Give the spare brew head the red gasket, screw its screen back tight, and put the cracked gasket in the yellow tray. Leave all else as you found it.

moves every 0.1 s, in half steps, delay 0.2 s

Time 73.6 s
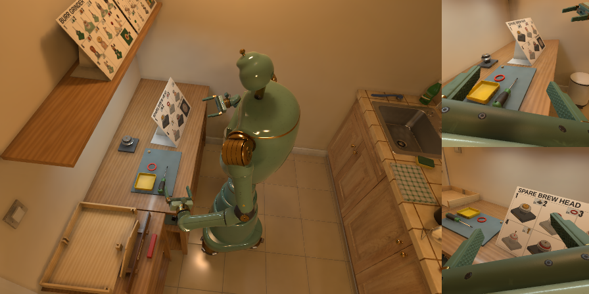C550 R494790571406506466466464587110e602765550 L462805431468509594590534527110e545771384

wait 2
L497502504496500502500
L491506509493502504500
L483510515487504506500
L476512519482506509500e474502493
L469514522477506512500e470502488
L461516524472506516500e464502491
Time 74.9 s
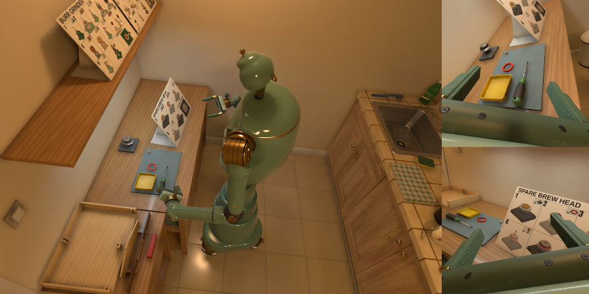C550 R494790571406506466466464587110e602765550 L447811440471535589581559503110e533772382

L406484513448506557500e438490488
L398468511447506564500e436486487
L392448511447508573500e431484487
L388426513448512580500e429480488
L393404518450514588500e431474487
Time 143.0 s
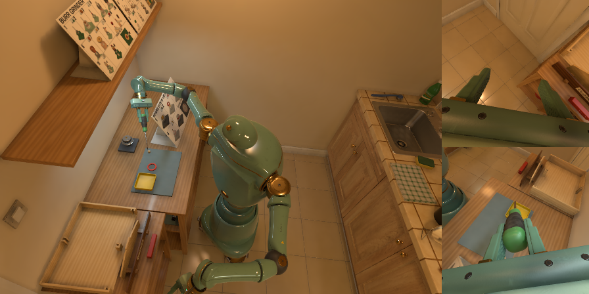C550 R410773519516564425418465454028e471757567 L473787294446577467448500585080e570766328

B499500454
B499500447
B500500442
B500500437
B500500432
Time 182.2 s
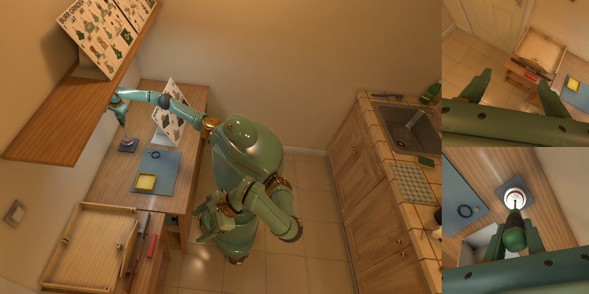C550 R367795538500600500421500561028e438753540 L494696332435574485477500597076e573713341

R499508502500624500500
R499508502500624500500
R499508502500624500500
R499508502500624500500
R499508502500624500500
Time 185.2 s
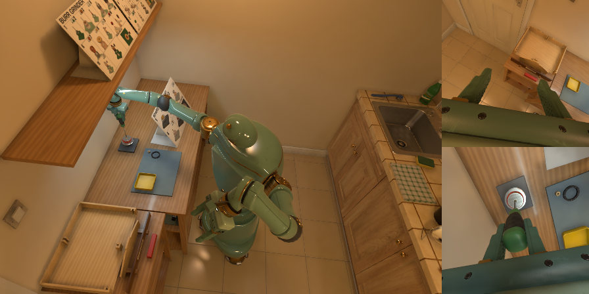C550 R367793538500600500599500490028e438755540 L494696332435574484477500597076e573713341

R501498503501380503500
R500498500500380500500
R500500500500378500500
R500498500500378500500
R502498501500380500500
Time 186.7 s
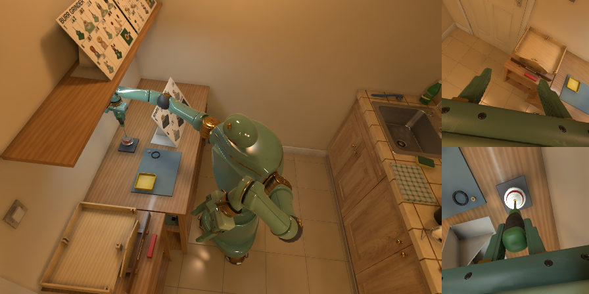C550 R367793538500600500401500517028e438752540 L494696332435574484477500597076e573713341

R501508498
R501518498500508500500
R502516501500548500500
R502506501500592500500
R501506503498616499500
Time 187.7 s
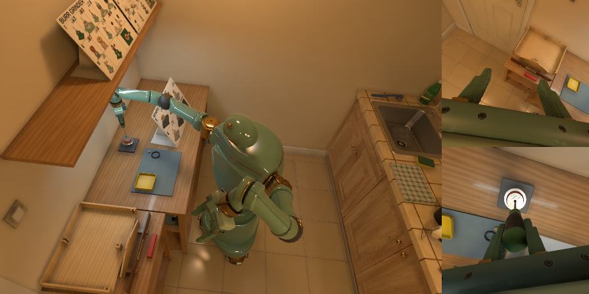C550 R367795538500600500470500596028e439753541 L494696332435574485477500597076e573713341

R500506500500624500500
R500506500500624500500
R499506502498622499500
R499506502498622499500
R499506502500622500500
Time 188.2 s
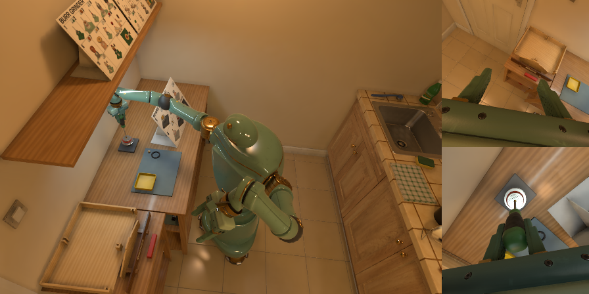C550 R367795537500600500572500569028e439754541 L494696332435574485477500597076e573713341

R499506502500622500500
R499506502498622499500
R499506502499622497500
R499506502501622498500
R499506502500624500500
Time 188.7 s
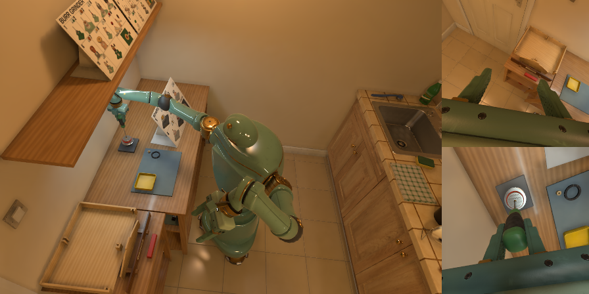C550 R367795537500600500595500467028e438755541 L494696332435574484477500597076e573713341

R499506502500624500500
R498506503498622499500
R498506503499622497500e497496498
R499504502500614500500
R501494503500574500500
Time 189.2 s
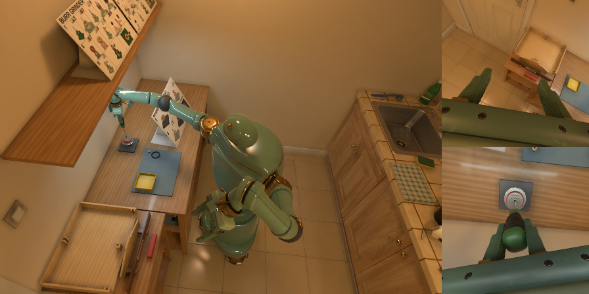C550 R367795537500600500514500401028e438756540 L494696332435574485477500597076e573713341

R501486503500522500500
R502484501500458500500
R501492498500406500500
R501498498500384500500
R500498500502380501500
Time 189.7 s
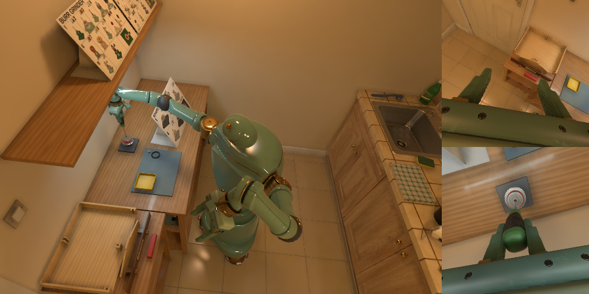C550 R367793538500600500493500400028e438755540 L494696332435574484477500597076e573713341

R502498501502380501500
R504498501500380500500
R503498499500380500500
R502500501502380501500
R500498500502378501500
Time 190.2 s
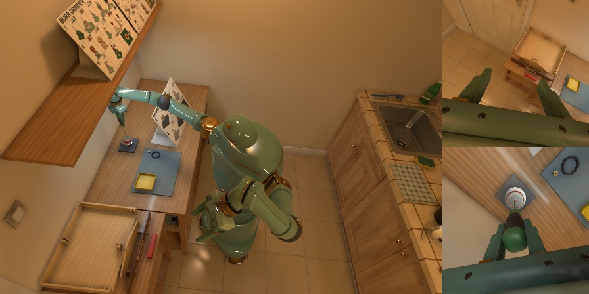C550 R367793538500600500585500448028e438754540 L494696332435574484477500597076e573713341

R502498501500378500500
R502498501500380500500
R502500501502380501500
R502498501502378501500
R502498501500378500500
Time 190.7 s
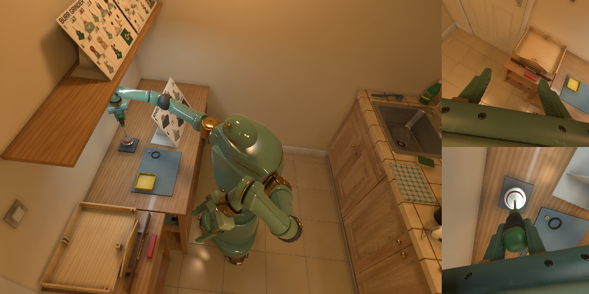C550 R367793538500600500579500562028e438753540 L494696332435574484477500597076e573713341

R500498500500380500500
R500498500500380500500
R499498502500380500500
R501498503500378500500
R502500501500378500500
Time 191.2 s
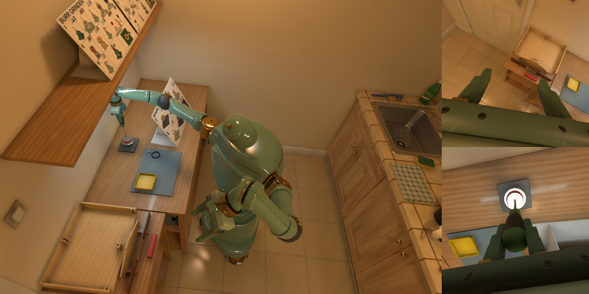C550 R367793538500600500491500600028e438753540 L494696332435574484477500597076e573713341

R500500500500380500500
R500498500499380502500
R500498500499386502500
R502498501500428500500
R500498500500472500500
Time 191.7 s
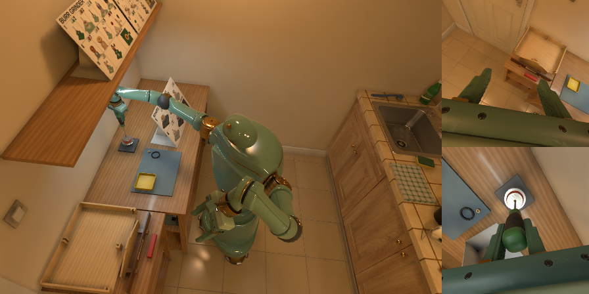C550 R367793538500600500404500528028e438752540 L494696332435574484477500597076e573713341

hold
hold
R503510499
R503520499500508500500
R503516502500548500500
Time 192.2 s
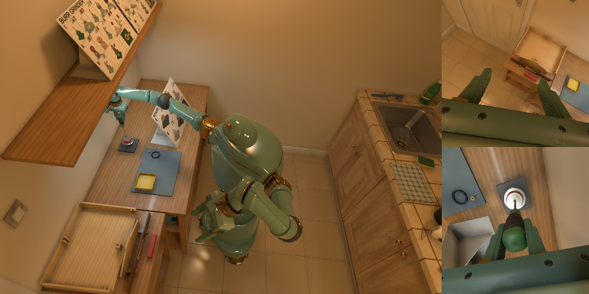C550 R367793538500600500401500516028e438752540 L494696332435574484477500597076e573713341

R503508502500594500500
R501508503499618497500
R501508503499622497500
R502508501499622497500
R502508501498622499500
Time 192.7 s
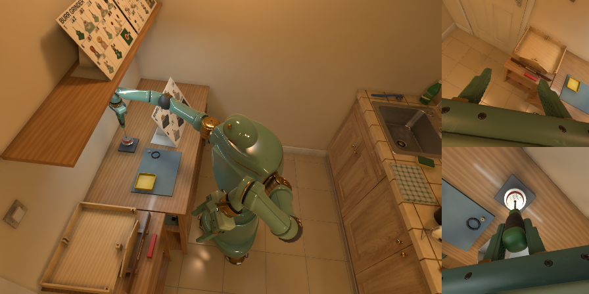C550 R367795538499600500432500574028e439753541 L494696332435574485477500597076e573713341

R501508503498622499500
R501508503498624499500e501498503
R502508501498624499500e499498502
R500506500499622497500e498498499
R500506500499622497500
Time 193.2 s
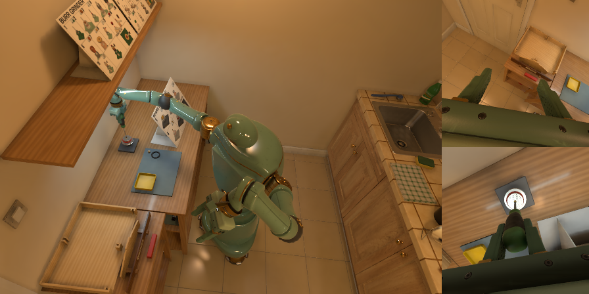C550 R367795538499600500535500594028e439754541 L494696332435574484477500597076e573713341

R499506502498622499500
R501506503498622499500
R501506503498624499500
R500506500498624499500
R500506500498622499500
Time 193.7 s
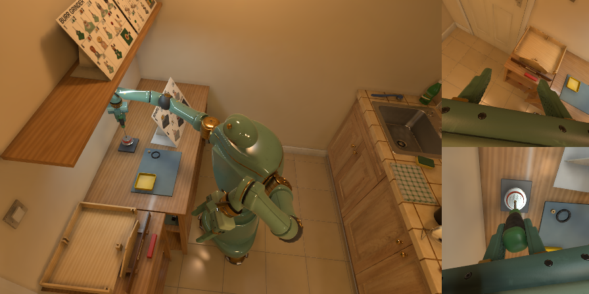C550 R367795538499600500599501511028e439754541 L494696332435574484477500597076e573713341

R499506502498622499500
R499506502498624499500
R499506502498622499500
R499506502498622499500
R499506502498622499500
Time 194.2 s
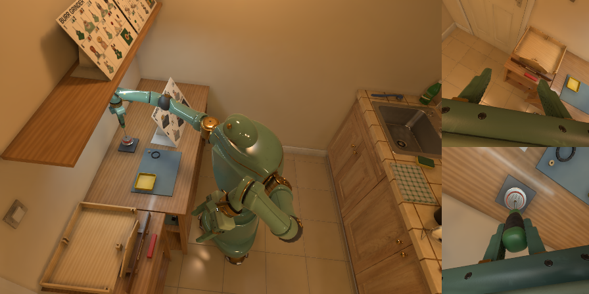C550 R367795537500600500554500416028e438755541 L494696332435574484477500597076e573713341

R499504502500614500500
R499496502500574500500
R501486503500522500500
R501484503500458500500
R502490501500408500500
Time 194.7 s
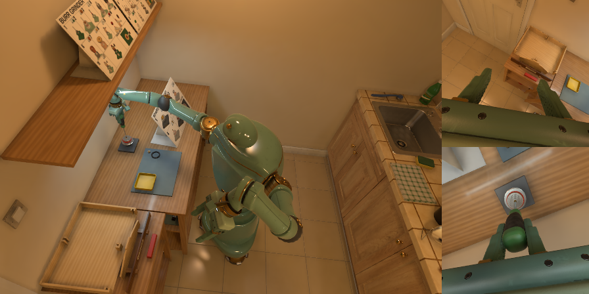C550 R367794538500600500472500404028e438755540 L494696332435574484477500597076e573713341

R501498498500384500500
R501500498502380501500
R502498501502380501500
R502498501500380500500
R503498499500378500500
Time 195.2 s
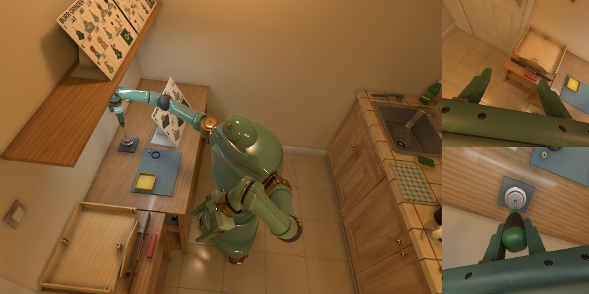C550 R367793538500600500555500417028e438754540 L494696332435574484477500597076e573713341

R503500499502378501500
R502498501502380501500
R502498501500380500500
R502498501500380500500
R500498500500378500500
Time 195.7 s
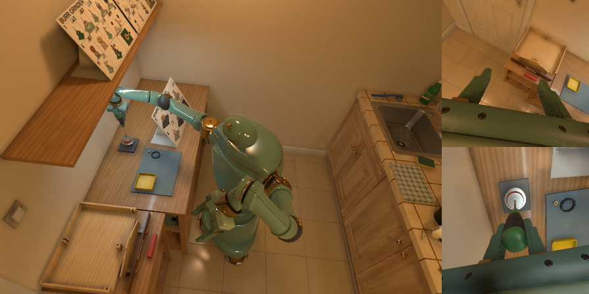C550 R367793538500600500597500522028e438754540 L494696332435574484477500597076e573713341

R502498501502378501500
R502500501502380501500
R501498503500380500500
R500498500500378500500
R500498500500378500500
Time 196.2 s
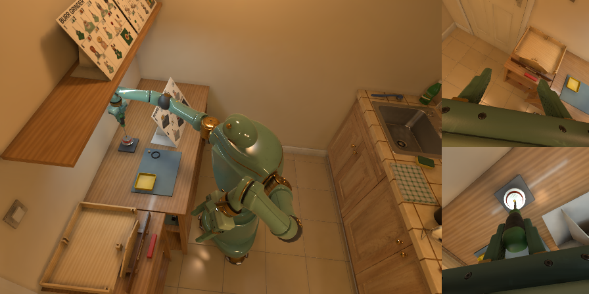C550 R367793538500600501535500594028e439753541 L494696332435574484477500597076e573713341

R502498501500380500500
R500498500500380500500
R500500500500380500500
R500500500500380500500e500490500 Le502500501
R500498500500386500500
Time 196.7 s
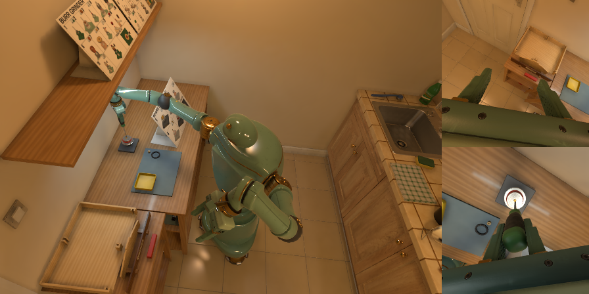C550 R367793538500600500432500573028e438753540 L494696332435574484477500597076e573713341

R502496501499428502500
R502498501500472500500
hold
hold
R500510500
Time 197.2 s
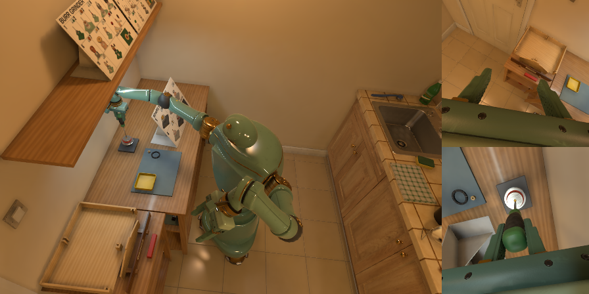C550 R367793538500600500401500516028e439751541 L494696332435574484477500597076e573713341

R500520500500508500500
R502516501500548500500
R502508501500594500500
R501508503498618499500
R501508503498622499500
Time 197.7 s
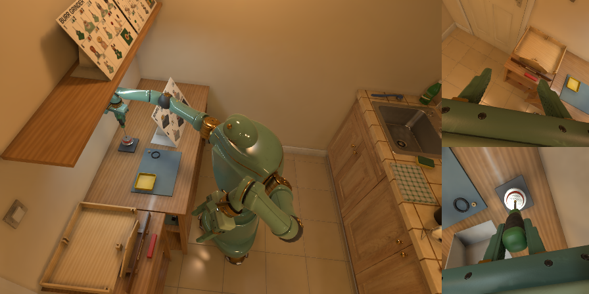C550 R367795538499600500408499538028e439752541 L494696332435574485477500597076e573713341

R502508501498622499500
R502508501498622499500
R502508501498622499500
R500508500498622499500
R499508502498624499500
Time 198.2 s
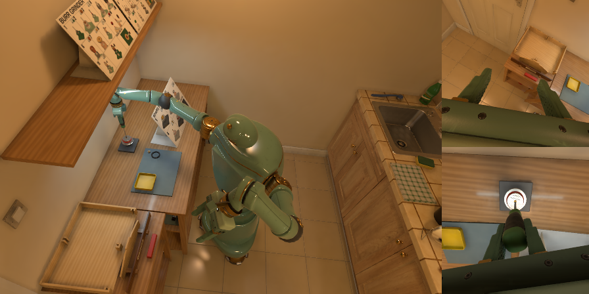C550 R367795538499600500503500600028e439753541 L494696332435574485477500597076e573713341

R500508500498624499500
R500508500498622499500
R499508502498622499500
R499508502498622499500
R499508502498622499500
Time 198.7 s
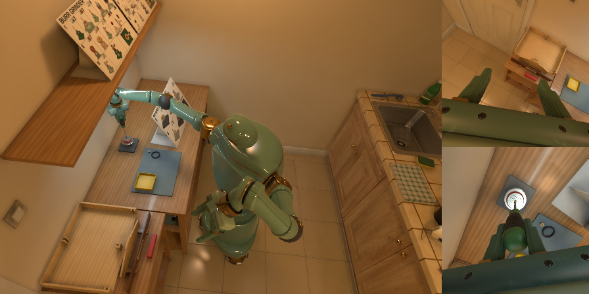C550 R367795537499600500590500543028e439754541 L494696332435574485477500597076e573713341

R499508502498622499500
R499508502498624499500
R499508502498624499500
R499508502498622499500
R499508502498622499500
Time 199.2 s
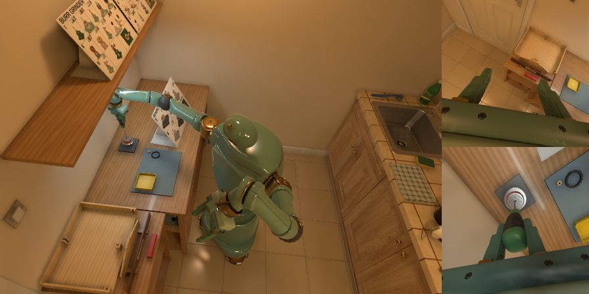C550 R367795537499600500585501447028e439755541 L494696332435574485477500597076e573713341

R499508502498622499500e501498503
R499508502498622499500
R499506502498614499500
R499496502499574497500
R499488502500522500500
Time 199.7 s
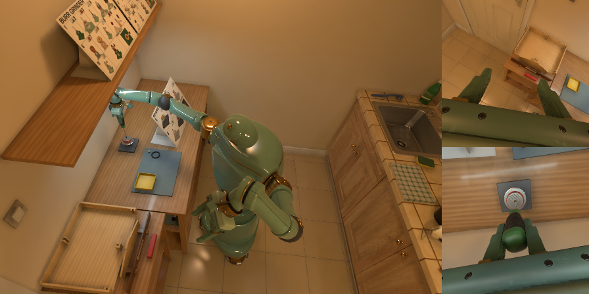C550 R367795537499600500483500402028e438755541 L494696332435574484477500597076e573713341

R502486501500456500500
R503490499500406500500
R501496498500384500500
R501500498502380501500
R502500501502380501500
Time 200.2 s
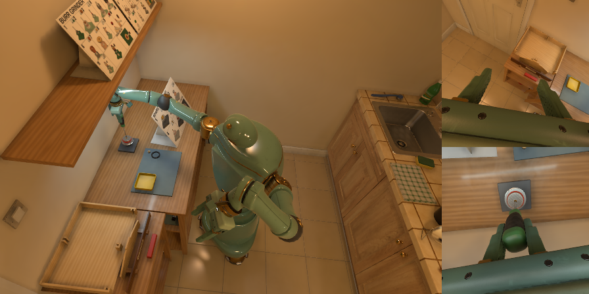C550 R367793538500600500515500401028e438754540 L494696332435574484477500597076e573713341

R502498501500380500500
R503498499500380500500
R501498498500380500500
R502498501502380501500
R502498501502380501500
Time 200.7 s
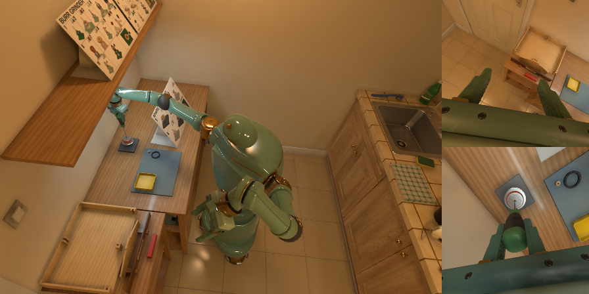C550 R367794537500600500595500468028e438753540 L494696332435574484477500597076e573713341

R502498501500378500500
R502498501500378500500
R502500501500380500500
R502500501500380500500
R500498500499378502500
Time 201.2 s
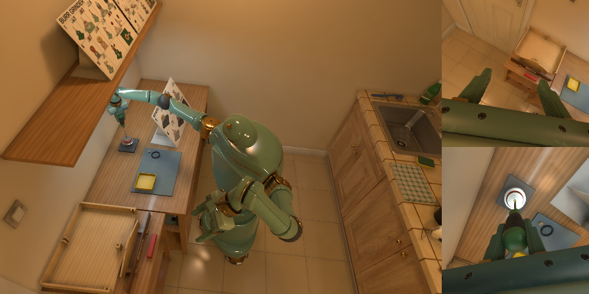C550 R367793538500600500571500570028e438753540 L494696332435574484477500597076e573713341

R499498502499378502500
R501498503502380501500
R502498501500380500500
R500498500500380500500
R500498500500380500500
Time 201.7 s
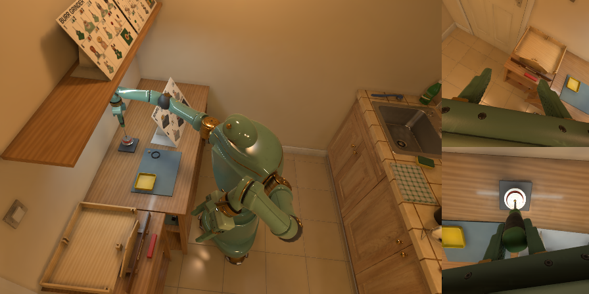C550 R367794538500600500470500595028e439753541 L494696332435574484477500597076e573713341

R500498500500378500500
R500500500500386500500e501492503
R500500500500428500500
R500498500500472500500
hold
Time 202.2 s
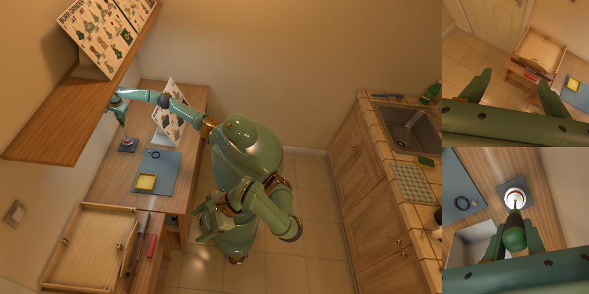C550 R367794538500600500402500519028e438751540 L494696332435574484477500597076e573713341

hold
R503508499
R503516499499508502500
R502514501499548502500
R502508501498594499500
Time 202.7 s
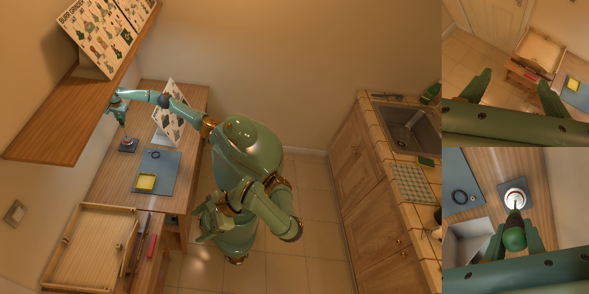C550 R367795538500600500402500518028e439752541 L494696332435574484477500597076e573713341

R501508503499618497500
R502508501499622497500
R502508501498622499500
R502508501498622499500
R502508501498622499500
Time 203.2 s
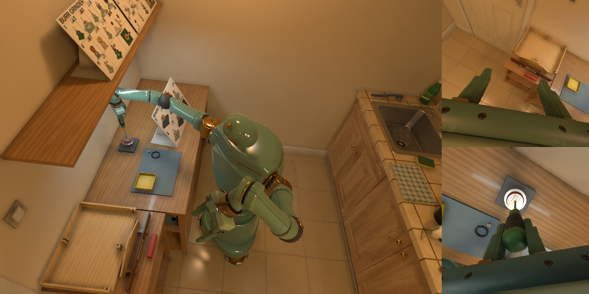C550 R367795538499600500450499587028e439752541 L494696332435574485477500597076e573713341

R500508500499624497500
R500508500497624498500
R502506501497622498500
R502506501498622499500
R500506500498622499500
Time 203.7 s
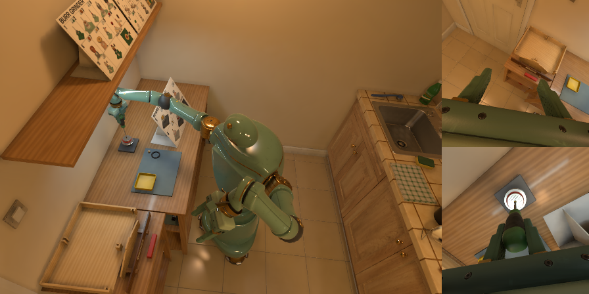C550 R367795538499600500564500577028e439753541 L494696332435574485477500597076e573713341

R500506500498622499500
R500506500498622499500
R500506500498624499500
R500506500498624499500
R499506502497622501500
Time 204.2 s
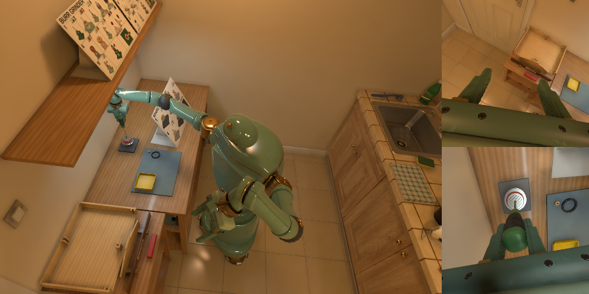C550 R367795537500600501597500478028e439754541 L494696332435574484477500597076e573713341

R499506502497622501500e500496500 Le499500502
R497506501498622499500
R497506501498622499500
R499506502498622499500
R501504503497614501500
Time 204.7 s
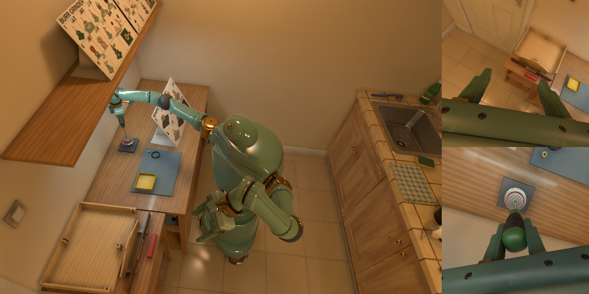C550 R367795537500600501535501406028e438754540 L494696332435574484477500597076e573713341

R499496502500574500500
R500486500500522500500
R500484500500458500500
R502490501500406500500
R503498499500384500500
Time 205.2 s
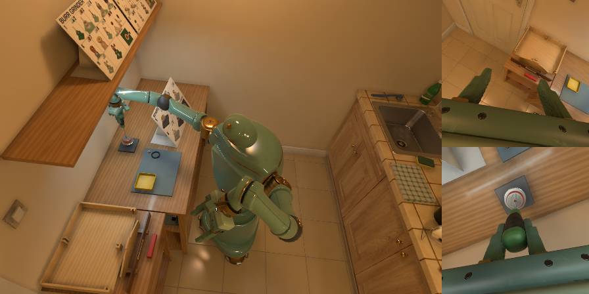C550 R367794537500600500484500401028e438754540 L494696332435574484477500597076e573713341

R501500498500380500500
R502500501500380500500
R502498501502380501500
R502498501502380501500
R503498499500378500500
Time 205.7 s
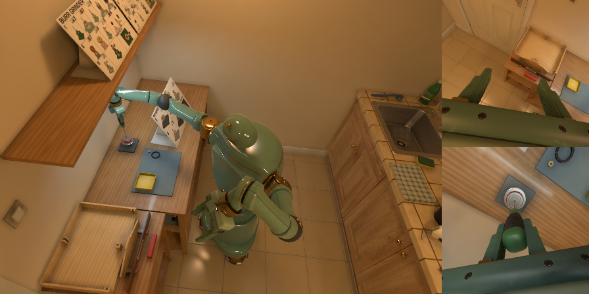C550 R367794537500600500572500431028e438753540 L494696332435574484477500597076e573713341

R501498498500378500500
R502498501500380500500
R502498501500380500500
R502498501499380502500
R500498500499378502500
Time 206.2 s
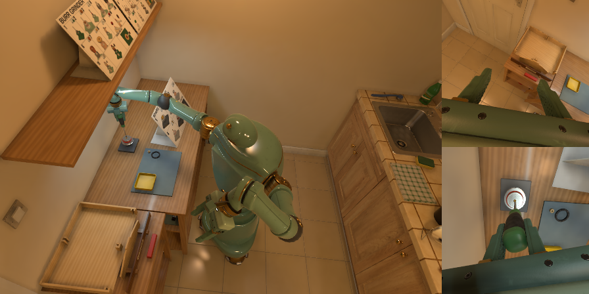C550 R367794537501600500594499533028e438753540 L494696332435574484477500597076e573713341

R501500503502378501500
R501500503502380501500
R502498501500380500500
R500498500500380500500
R500498500500378500500
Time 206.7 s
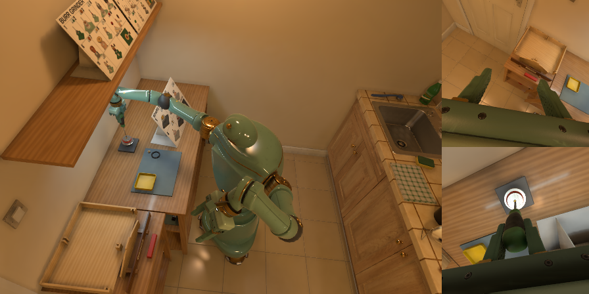C550 R367794538500600500502500600028e439752541 L494696332435574484477500597076e573713341

R500498500500378500500
R500498500500380500500
R500498500500380500500e502490501 Le500502500
R500498500500388500500
R500498500500428500500
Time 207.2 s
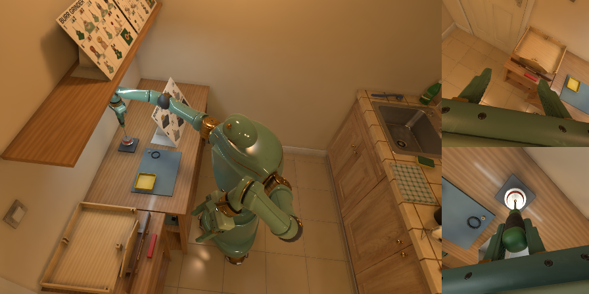C550 R367794538500600500418500557028e438752540 L494696332435574484477500597076e573713341

R502500501500472500500
hold
hold
R500508500
R500518500500508500500
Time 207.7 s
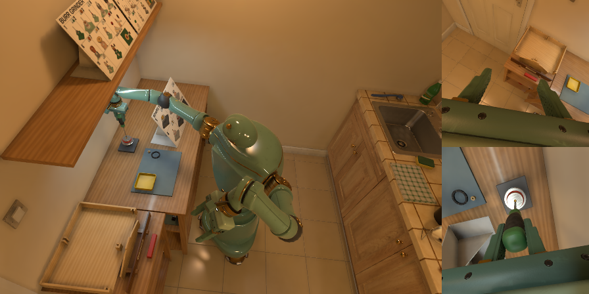C550 R367794538500600500401500517028e439751540 L494696332435574484477500597076e573713341

R502516501500548500500
R502508501500592500500
R502508501498616499500
R502508501498622499500
R502508501498622499500
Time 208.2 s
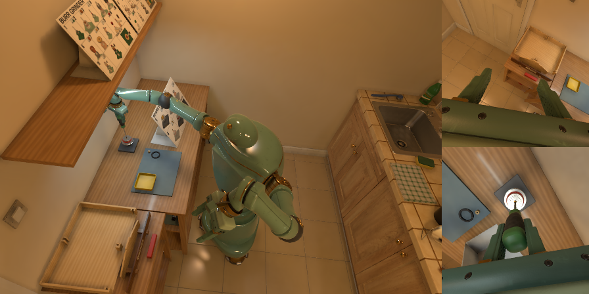C550 R367795538499600500418499557028e439752541 L494696332435574485477500597076e573713341

R502506501498622499500
R502506501498624499500
R502506501498624499500
R502506501498622499500
R502506501498622499500
